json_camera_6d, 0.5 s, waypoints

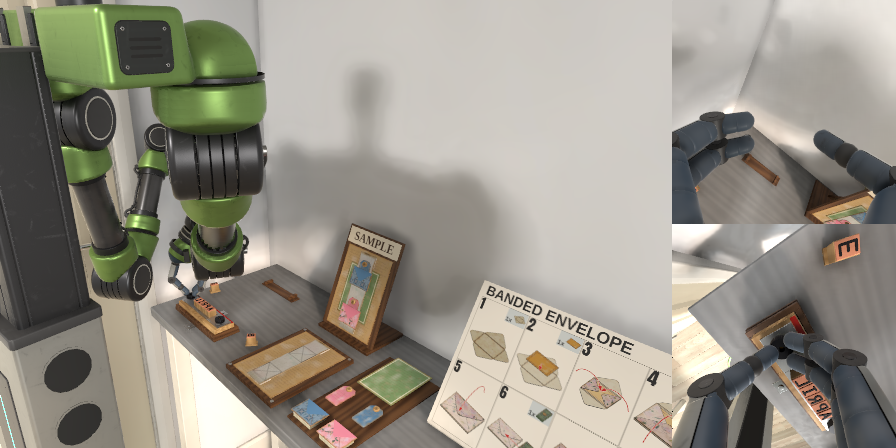R -394 179 1408, 1 93 36, 96 -11 25, 6, tips 0 -14 144, 12 8 147, -12 9 147. L -261 -157 1424, 51 29 81, 86 -26 -44, 51, tips 0 34 131, 12 -33 133, -12 -33 133. Base. Camera 727, 0 -93 -36
{"right": {"position": [-0.394, 0.179, 1.408], "rotation": [-0.274, -0.341, 0.899, 0.962, -0.107, 0.253], "gripper": 0.006, "thumb": [0.000, -0.014, 0.144], "index": [0.012, 0.008, 0.147], "middle": [-0.012, 0.009, 0.147]}, "left": {"position": [-0.261, -0.157, 1.424], "rotation": [-0.080, -0.924, 0.375, 0.859, -0.255, -0.445], "gripper": 0.051, "thumb": [0.000, 0.034, 0.131], "index": [0.012, -0.033, 0.133], "middle": [-0.012, -0.033, 0.133]}, "base": [0.000, 0.000, 0.000]}

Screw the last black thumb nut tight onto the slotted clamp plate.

{"right": {"position": [-0.396, 0.181, 1.408], "rotation": [0.803, -0.208, 0.559, 0.596, 0.285, -0.750], "gripper": 0.000, "thumb": [0.000, 0.007, 0.133], "index": [0.012, -0.011, 0.137], "middle": [-0.012, -0.011, 0.136]}, "left": {"position": [-0.260, -0.157, 1.424], "rotation": [-0.080, -0.924, 0.374, 0.859, -0.254, -0.444], "gripper": 0.050, "thumb": [0.000, 0.034, 0.131], "index": [0.012, -0.033, 0.133], "middle": [-0.012, -0.033, 0.133]}, "base": [0.000, 0.000, 0.000]}
